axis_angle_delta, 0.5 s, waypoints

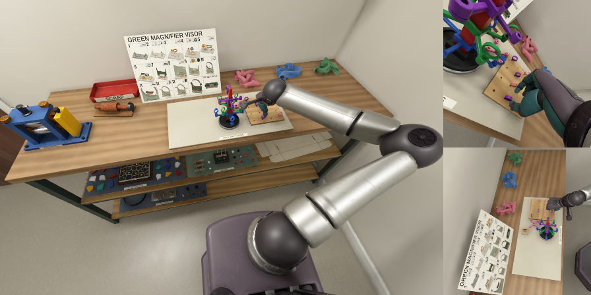R 580 -123 72, 2 -27 -96, 100 7 0, 11, tips 15 28 124, 15 65 125, 7 44 74, -10 41 66, -21 39 59. Base. Camera 14 143 642, 57 -8 -82, -13 -99 0

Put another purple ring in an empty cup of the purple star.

position: 0.1 -0.3 -2.7; gripper: 1.2; index: 0.0 0.0 0.0; middle: 0.0 0.0 0.0; ring: 0.0 0.0 0.0; little: 0.0 0.0 0.0
